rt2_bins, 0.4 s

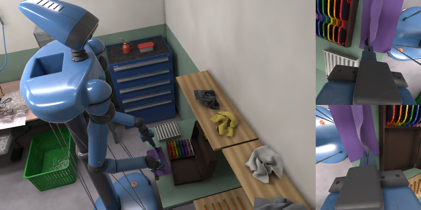R 319 -127 63, 34 29 -89, 93 0 36, 5. L 313 88 65, 33 -30 -89, -94 1 -35, 2. Base. Camera 201 -1064 1463, 12 75 -66, 97 -24 -9

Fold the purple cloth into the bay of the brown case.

0 115 129 114 129 110 128 254 114 129 113 126 108 128 254 128 128 128
